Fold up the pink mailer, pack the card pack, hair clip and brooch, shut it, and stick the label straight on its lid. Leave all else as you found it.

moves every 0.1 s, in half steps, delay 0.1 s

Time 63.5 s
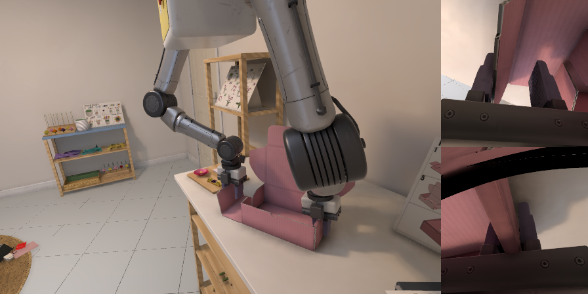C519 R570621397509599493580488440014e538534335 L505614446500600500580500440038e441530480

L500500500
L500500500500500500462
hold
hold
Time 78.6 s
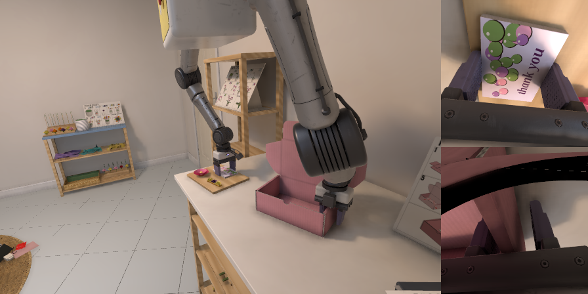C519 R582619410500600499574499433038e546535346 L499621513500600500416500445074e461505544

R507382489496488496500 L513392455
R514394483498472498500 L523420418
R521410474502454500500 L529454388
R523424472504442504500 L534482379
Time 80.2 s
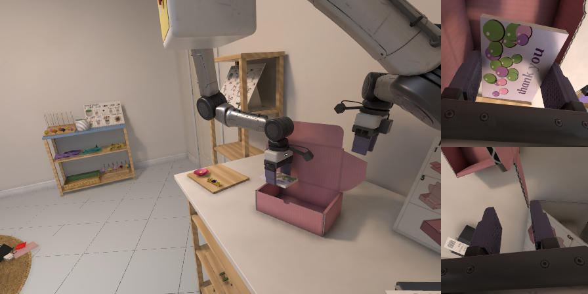C519 R603565418488599507569504572038e582511338 L552598436500600500427500432074e497538491

L580516431500490498500
L560528448500492500500
L533522476
L511508493
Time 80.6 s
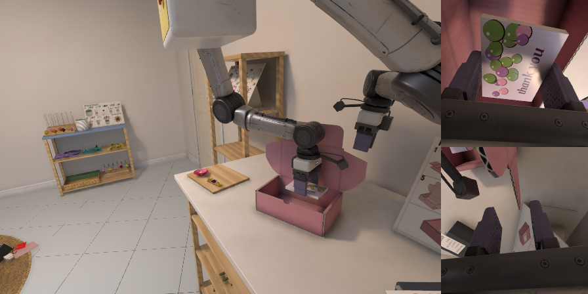C519 R603565418487599506568504574038e582511338 L568601423500600500432500427074e509537476

L498502502
hold
R502500500
hold
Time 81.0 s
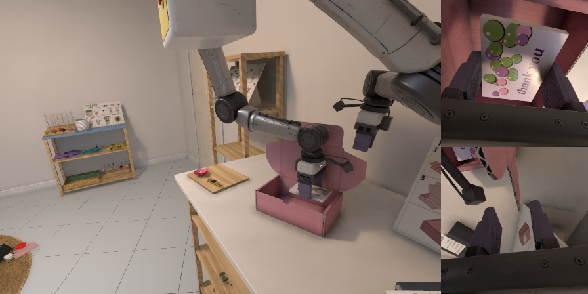C519 R603565418487599507568504573038e582511338 L568602423500600500432500427074e509537477

L500520500
L500554500
L500578500
L500586500
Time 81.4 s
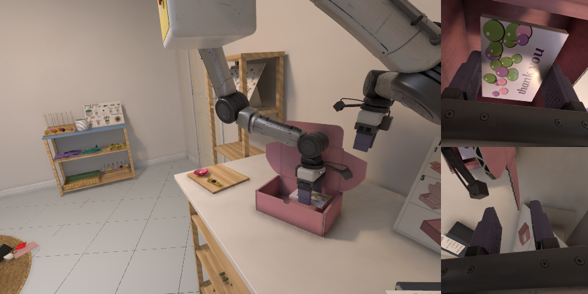C519 R603565418487599507568504573038e582511339 L568612423500600500432500427074e511537473

L500568500
L500538500
L500518502
L500514500
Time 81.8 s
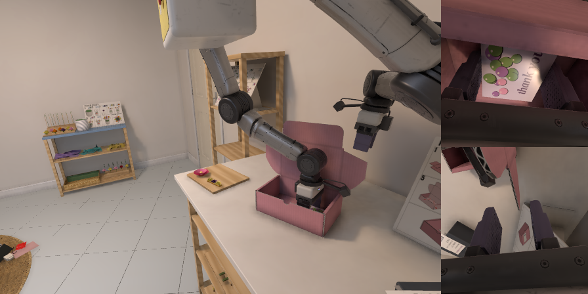C519 R603565418487599507568504573038e582511339 L568622423500600500432500427074e513536468

L500510500500500500516
hold
hold
hold
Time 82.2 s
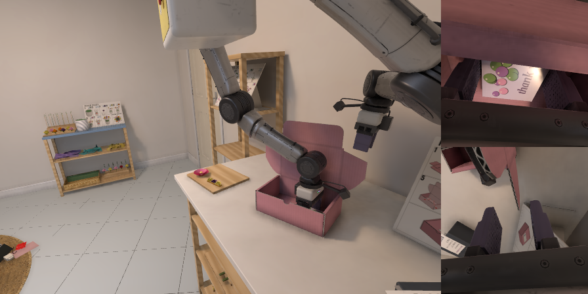C519 R603565418487599507568504573038e582511339 L568624423500600500432500427089e514536468

hold
hold
L500472500
L502422500
L496388504500502500500
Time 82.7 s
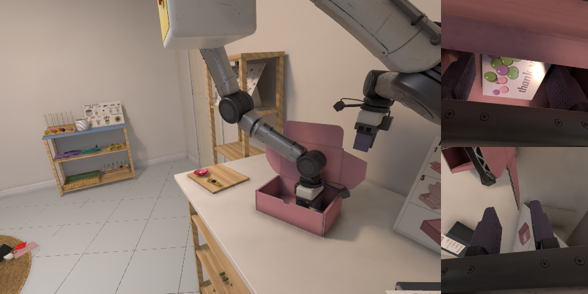C519 R603565418487599507568504573038e582511338 L568619422500600500432500427090e511537471

L481382512e469508559
L451408525500504500460
L416454547502504500460
L390490562502502502460
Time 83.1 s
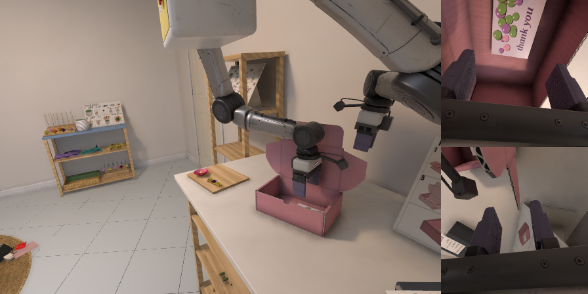C519 R603565418487599507568504573038e582511338 L562597426501600499430500428090e500539485

L382502565500502502500
L382504565
L382504565500502500468
L382504567
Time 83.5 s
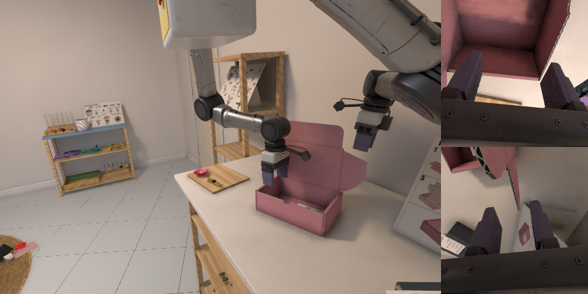C519 R603565418487599507568504573038e582511339 L537597440500600500430500429067e479536502

L385504572500502500500
L391502576
L396502581500502502500
L402504588
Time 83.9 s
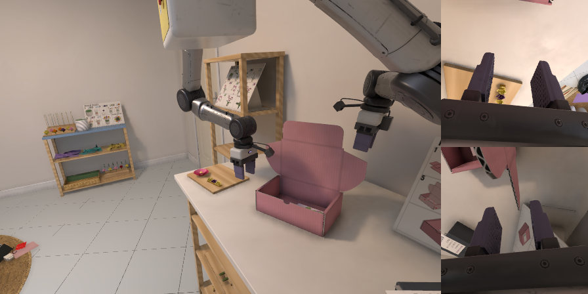C519 R603565418487599507568504573038e582511339 L512598456501600499429500430049e461526519

R500500500 L409504594e450424583
L412502601
L418502603
L425520596
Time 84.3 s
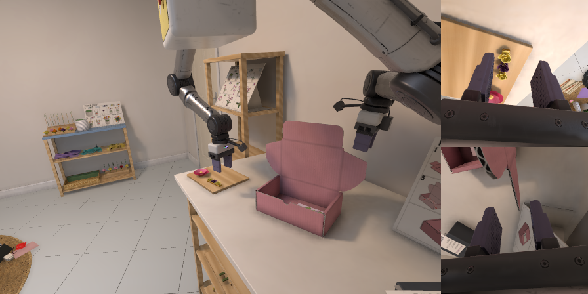C519 R603565418487599507568504573038e582511338 L492598477500600499428500430049e451508536

L439552580
L456560555
L479534526
hold
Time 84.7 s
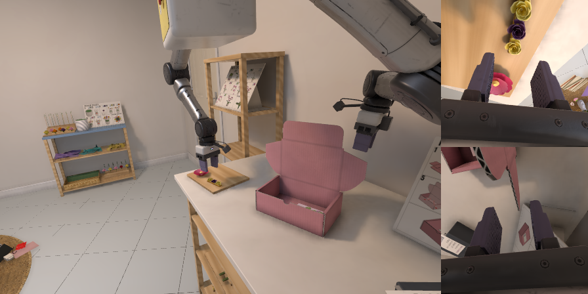C519 R603565418487599507568504573038e582511338 L480608492500600499429499430049e448503540

hold
hold
L518524482
L534548466
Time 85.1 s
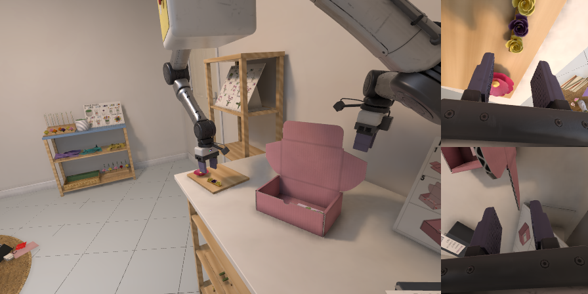C519 R603565419487599507568504573038e582511339 L481610491500600500429500430049e449505538

L530556467
L512550487500502500496
L502536502
L500520500
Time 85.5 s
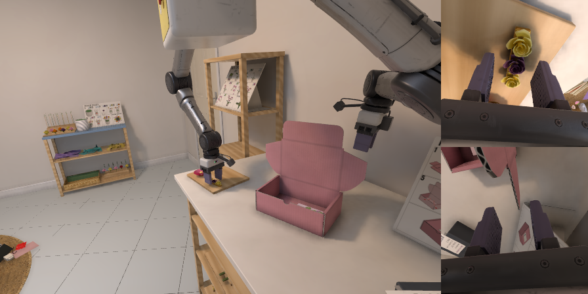C519 R603565418487599507568504573038e582511338 L485620487500600499428499431049e452513532

L500508498
L500502500500498500496
hold
L500500500500500500496
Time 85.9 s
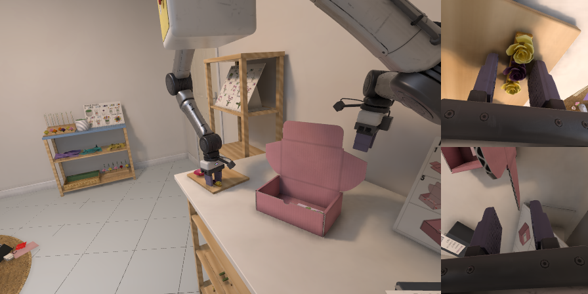C519 R603565418487599507568504573038e582511339 L486621487500600499428500430040e452514530

hold
L500500500500500500496
hold
L500500500500500500496
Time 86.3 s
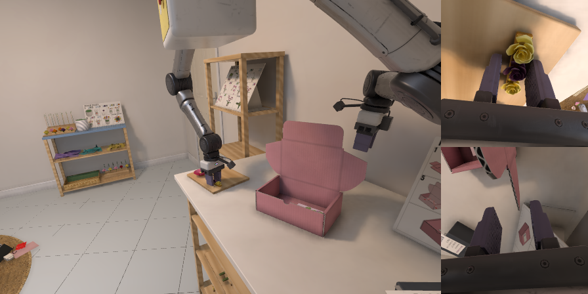C519 R603565418487599507568504573038e582511339 L486621487500600499428500430032e452514530

hold
L500500500500500500496
hold
L500500500500500500496
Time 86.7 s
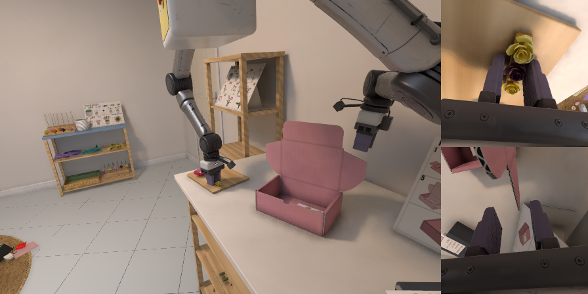C519 R603565418487599507568504573038e582511339 L486621487500600499428500430027e452514530

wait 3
L502444496
L510394487
L528392463
L552420431
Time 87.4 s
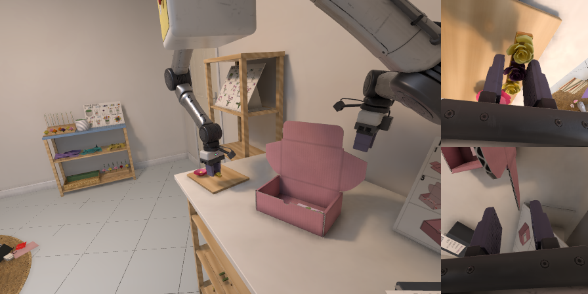C519 R603565419487599507568504574038e582511339 L488605483500600500428500430027e450509536

L571454405e529554459
L580480398e544574434
L588492399e553578421
L593494406e561572418
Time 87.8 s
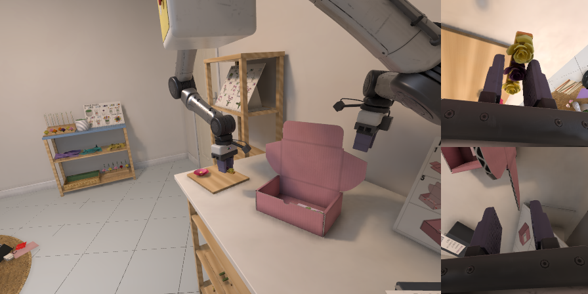C519 R603565418487599507568504573038e582511339 L505598463500600499428499430027e458522523

L600496415500498500500
L605498421
L611498428500496500500
L614498432
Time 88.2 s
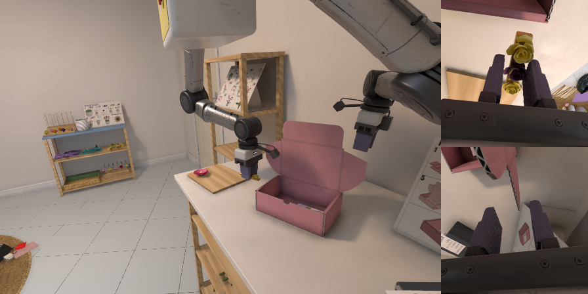C519 R603565418487599506568504573038e582511338 L528598446500600500429499429027e475535506

L616498435500496498500
L614498434
L612498434500498500500
L610500436500498500500
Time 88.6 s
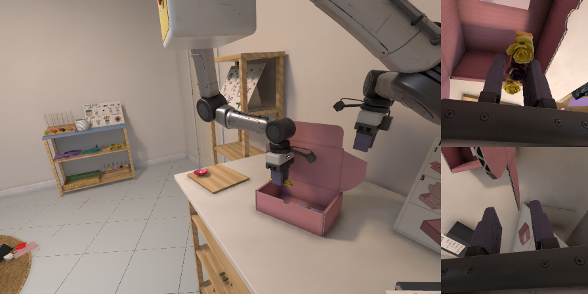C519 R603565418487599507568504573038e582511339 L552598431500600500431500428027e495539489

L595514446
L571528460498498498500
L536522480
L511508495500498500500
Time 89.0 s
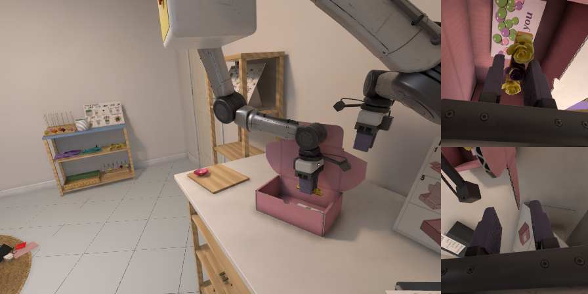C519 R603565418487599506568504573038e582511338 L568601422500600500432500427027e509537476

hold
hold
L500532500
L500564500
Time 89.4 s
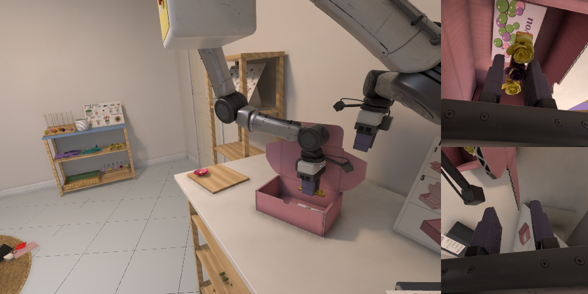C519 R603565418487599507568504573038e582511338 L568604422500600500432500426027e509537475

L498578500
L500572500
L500548502
L500524500
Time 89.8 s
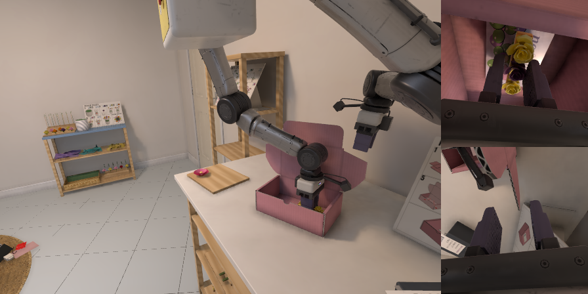C519 R603565418487599506568504573038e582511338 L568619422500600500432500426027e512537470

L500514502
L500512500500500500516
hold
L500502500
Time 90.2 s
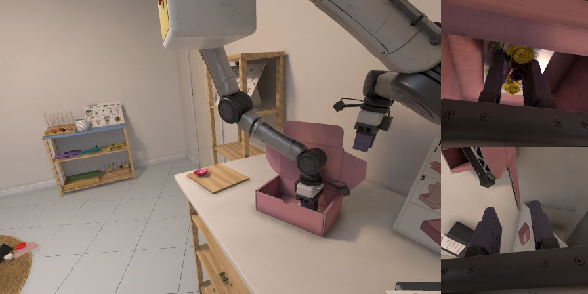C519 R603565418487599507568504573038e582511338 L568621422500600500432500426027e513536469

hold
hold
hold
L500492500500498500500
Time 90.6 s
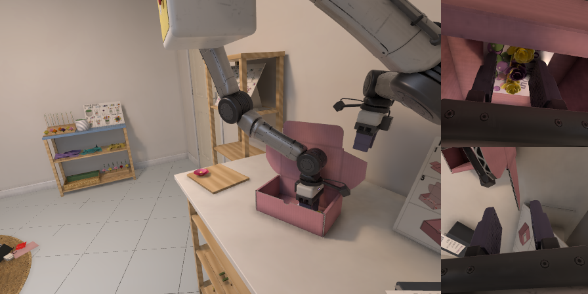C519 R603565418487599507568504573038e582511338 L568621423500600500432500426043e513536469

L500448498500484500500
L498402502500470500500
L485388512500462500500e453512541
L465402526500458500540e443512542
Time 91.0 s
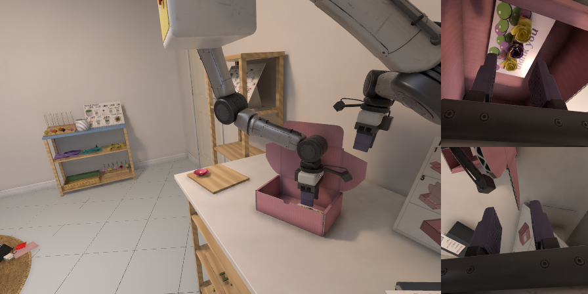C519 R603565418487599507568504573038e582511338 L567604423500600499447500415043e506538475

L434444547500458500540
L408482564502460500540
L393502575502462502540
L393504575500462502540
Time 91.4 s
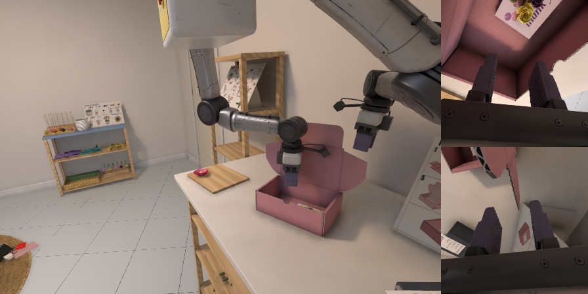C519 R603565418487599507568504574038e582511338 L550597436500600500475500403049e485540485

L395502575500462500540
L395502573500464500537
L395504573502464500500
L395504573502462500500
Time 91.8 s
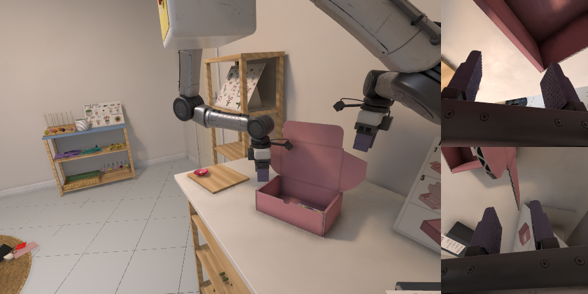C519 R603565418487599507568504573038e582511338 L527597451500600500502500400085e460535496

L397502575500462500500
L399502575500464500500
L401502577500466500500e414434553
L401502579500472500500
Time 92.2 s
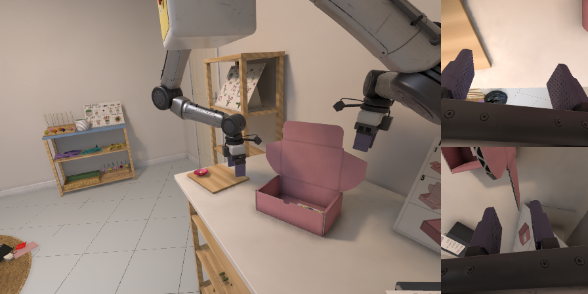C519 R603565418487599507568504573038e582511338 L505598467500600500530499404094e439522506

L404502584502484500500
L408502584
L410502584500498500500
L412502589
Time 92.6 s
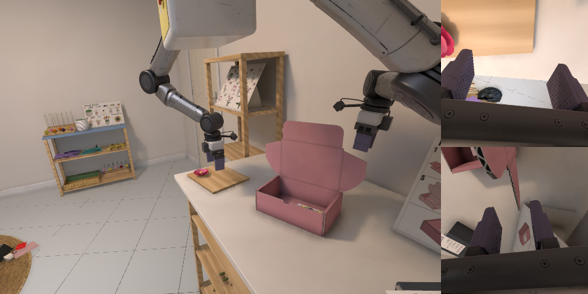C519 R603565418487599507568504573038e582511338 L484598485500600500537500407094e427505520

L412504589
L416508587
L425534576
L441556562
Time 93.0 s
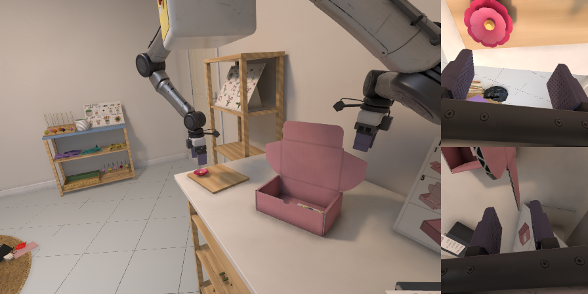C519 R603565418487599507568504573038e582511338 L466601504500600500537500407094e423491530

L468542533
L491514509
hold
hold
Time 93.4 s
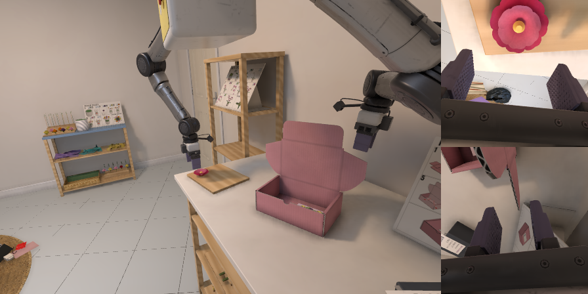C519 R603565418487599507568504573038e582511338 L462607508500600500537500407094e424491530

L527524511
L548550521
L544560517
L518554504500500500496e530544487
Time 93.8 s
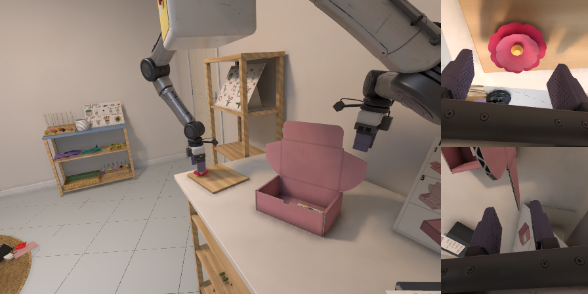C519 R603565418487599507568504573038e582511338 L469615511501600500537500407094e429500529

L502540500e519530490
L502522502e509516493
L500508502
L498502500500500500496
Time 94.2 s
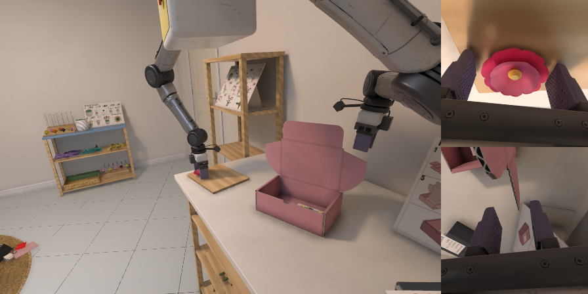C519 R603565418487599507568504573038e582511338 L469621511500600500537500407090e432504527

hold
L500500500500500500496
hold
L500500500500500500496
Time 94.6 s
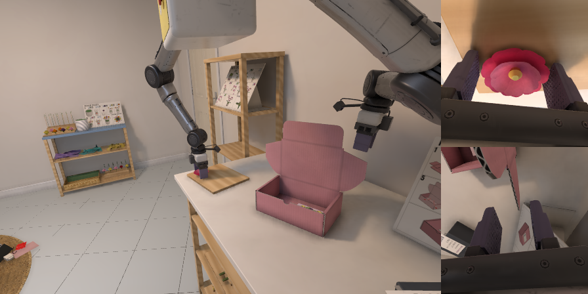C519 R603565418487599507568504573038e582511338 L469621511500600500537500407082e432504527

hold
L500500500500500500496
hold
L500498500500500500496
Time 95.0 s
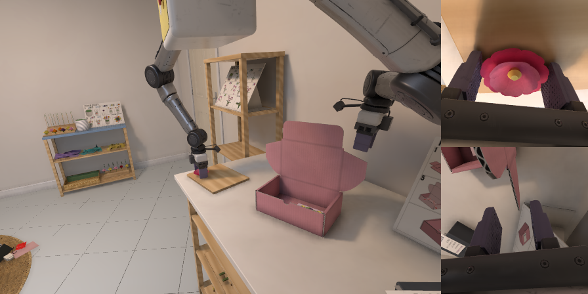C519 R603565418487599507568504573038e582511338 L469621511500600500537500407075e432504527

hold
L500500500500500500496
hold
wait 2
L502448496
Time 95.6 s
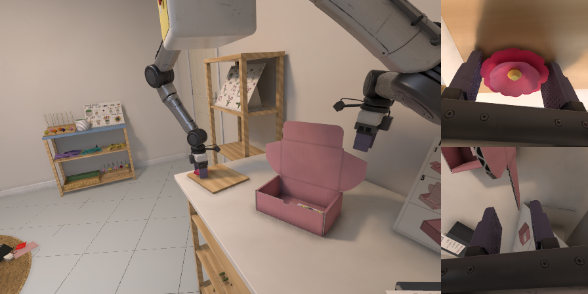C519 R603565418487599507568504573038e582511338 L469621511500600500537500407074e432504527

L507400489
L520396468
L539418438
L556450412
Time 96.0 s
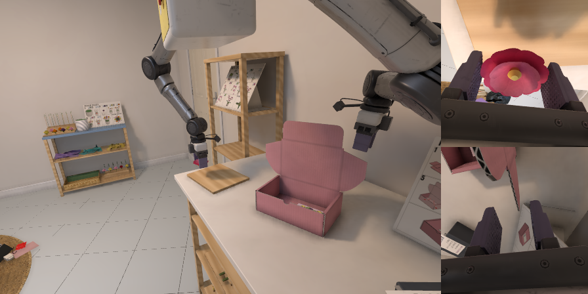C519 R603565419487599507568504574038e582511339 L472603506500600500537500407074e427494532

L565478403
L574492400
L577496402500504500500
L585496409500520500500e548580447
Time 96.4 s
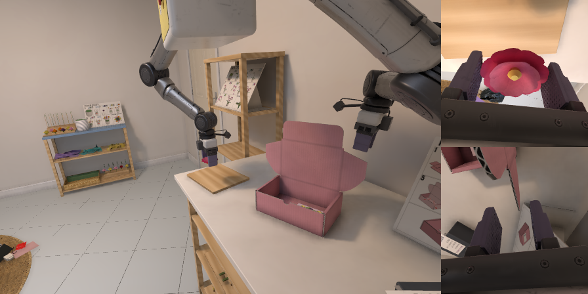C519 R603565418487599506568504573038e582511338 L487598486500600500537500407074e429508519

L590496414500536500500e569576461
L595496422498548500500e582572467
L597498426498554500500e592568468
L598500431500554500500
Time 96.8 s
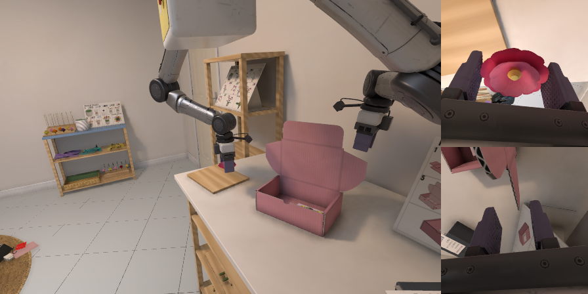C519 R603565418487599506568504573038e582511338 L507598468500600500508500400074e446524511

L602498431500554500500
L602498431500556502500
L602498433500556502500
L602498433498556500500
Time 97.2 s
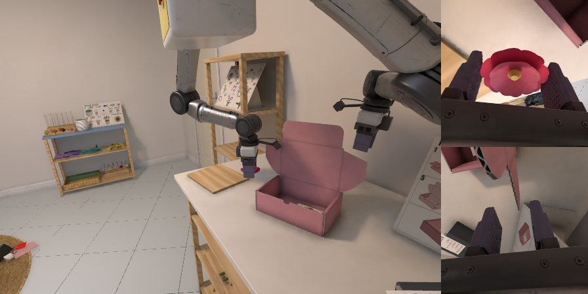C519 R603565418487599506568504573038e582511338 L529597453500600500467500406074e470535503

L598502435498554500500
L580516447500544500500
L557528462500532500500
L528522481
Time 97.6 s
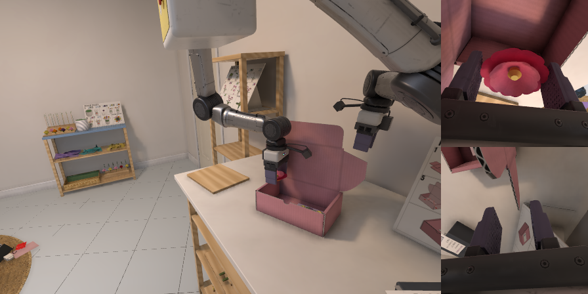C519 R603565418487599506568504573038e582511338 L548600440500600500435500424074e491538495

L509508495500504498500
hold
L498500500
L500506500
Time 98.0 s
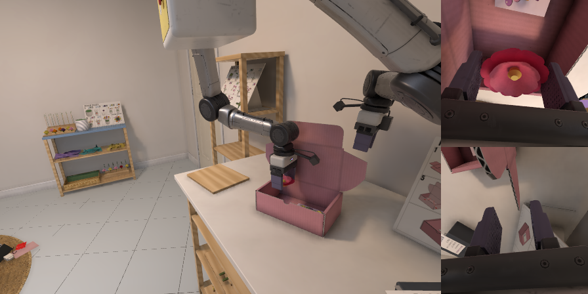C519 R603565418487599507568504573038e582511338 L550602439500600500432500427074e492538494

L500536500
L500568500
L500584498
L500580500
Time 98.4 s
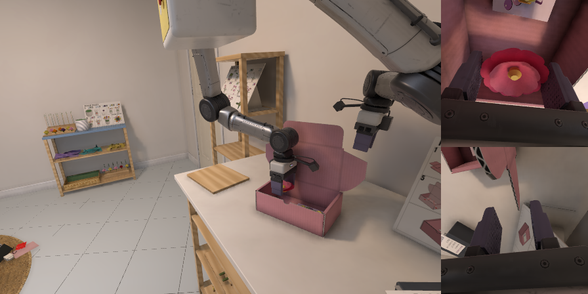C519 R603565418487599507568504573038e582511338 L550612439500600500432500426074e494539490

L500554500498500500500
L500528502
L500514500
L500512500500500500516
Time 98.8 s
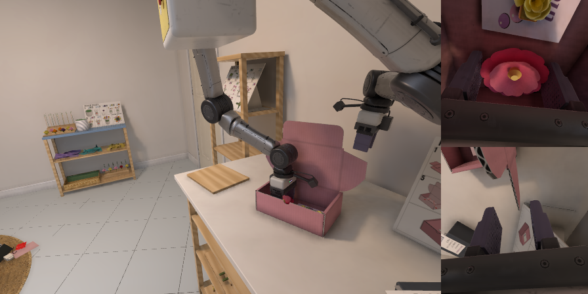C519 R603565418487599507568504573038e582511338 L550622439500600500432500426074e495539487

hold
L500502502
hold
hold
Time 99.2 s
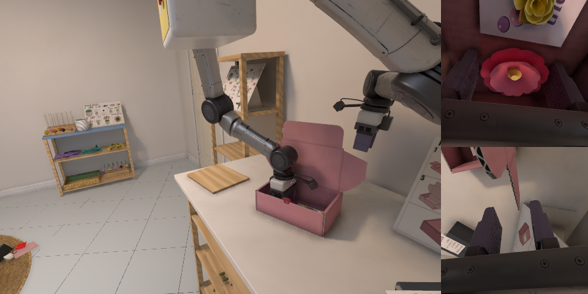C519 R603565418487599507568504573038e582511338 L550623439500600500432500427090e496539487

hold
L500492500
L500450500498500498500
L500404500496500496500
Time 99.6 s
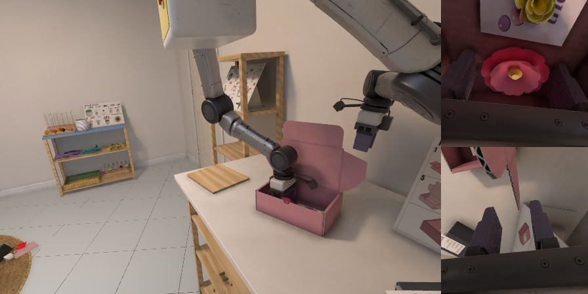C519 R603565418487599507568504573038e582511338 L550622439500600499432500427090e494539489

L498382504494500495500e476492552
L491382507494500495496e478490552
L475390521497500494500
L456398535494500495500
